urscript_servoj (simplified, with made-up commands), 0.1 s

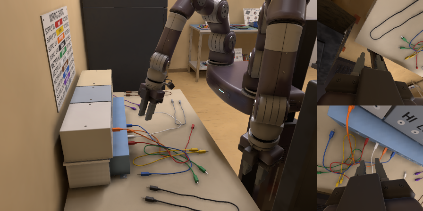R joints -34 31 28 91 -25 19 21, 451 39 948, 26 1 -97, 58 -80 15, 30. L joints 61 19 33 105 -1 34 -37, 201 446 956, -10 -18 -98, 41 -90 12, 32. Torso joints 771. Base. Camera 551 933 1415, -15 -89 -43, -99 16 1
right: servoj([-0.5932, 0.5398, 0.4920, 1.5903, -0.4429, 0.3247, 0.3619])
right: rq_move(174)
left: servoj([1.0667, 0.3392, 0.5788, 1.8290, -0.0097, 0.5991, -0.6427])
left: rq_move(169)
set_torso([0.771])
set_base([0.000, 0.000, 0.0000])

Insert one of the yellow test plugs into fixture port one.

right: servoj([-0.6424, 0.5240, 0.4142, 1.6721, -0.3150, 0.3847, -0.0353])
left: servoj([1.0674, 0.3386, 0.5788, 1.8296, -0.0092, 0.5989, -0.6438])
